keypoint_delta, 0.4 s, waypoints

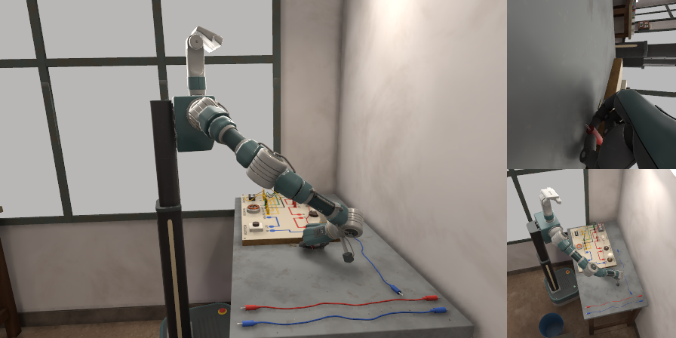R 203 520 987, 5 71 70, -100 0 7, 0, tips 18 35 105, 18 56 108, 6 44 63, -10 42 57, -21 41 52. Base. Camera 1323, 0 22 98, 100 2 0

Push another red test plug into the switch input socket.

R501478502505500499496500499t502520489i504479487m500500500r499501499l500501500 B500500499
